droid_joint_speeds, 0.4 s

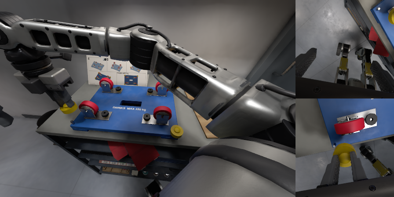R joints 99 -1 -85 65 96 -99 107, 472 54 1021, -1 -1 -100, -64 -77 1, 22. L joints 119 48 -89 112 117 -103 68, 359 179 1106, 0 0 -100, 0 -100 0, 110. Torso joints 382. Base. Head -34 42. Camera 109 -46 1262, 62 -42 -67, -56 -83 0

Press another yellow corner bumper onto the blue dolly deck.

[-0.23, 0.01, -0.17, 0.07, -0.13, 0.25, 0.03, 1.00, 0.00, 0.00, 0.00, 0.00, 0.00, 0.00, 0.00, 0.00, -0.002, 0.000, 0.000, 0.000, 0.00, 0.00]
